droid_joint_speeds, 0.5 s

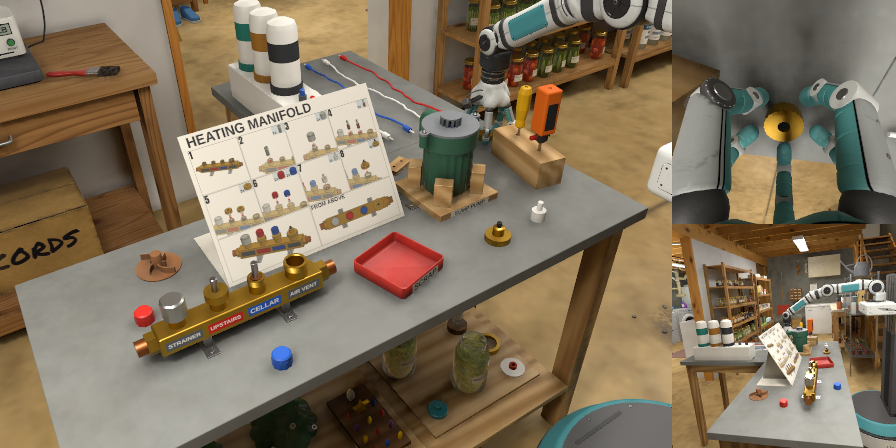R joints 6 83 39 0 57 38, 777 -74 16, 0 0 -100, 72 -70 0, 60, tips 0 -38 146, 36 -12 146, 22 31 147, -22 31 146, -36 -12 146. Torso joints 783. Base. Camera -253 1003 783, 70 -41 -59, -53 -85 -4

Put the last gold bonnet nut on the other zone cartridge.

[0.00, 0.01, -0.01, 0.00, 0.00, 0.00, 0.69, 0.000, 0.013, 0.000, -0.013, 0.003, 0.000, -0.008, -0.011, 0.000, 0.006, -0.011, 0.000, 0.012, 0.003, 0.000, 0.000, 0.000, 0.000, 0.000]
